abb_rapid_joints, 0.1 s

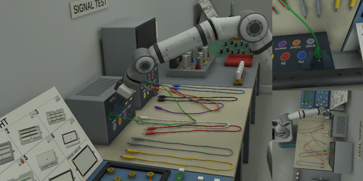R joints -14 27 83 -17 43 33, 730 125 128, 51 -7 -86, 15 99 1, 23. Torso joints 259. Camera 380 1316 631, 21 -92 -33, -98 -20 -7
MoveAbsJ [-14.2,26.6,83.1,-16.6,42.7,32.5], vmax, fine, tool0;
g_MoveTo 22.8;
Set_torso [258.8];

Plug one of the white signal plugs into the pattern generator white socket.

MoveAbsJ [-12.7,23.9,85.8,-15.6,42.3,30.6], vmax, fine, tool0;
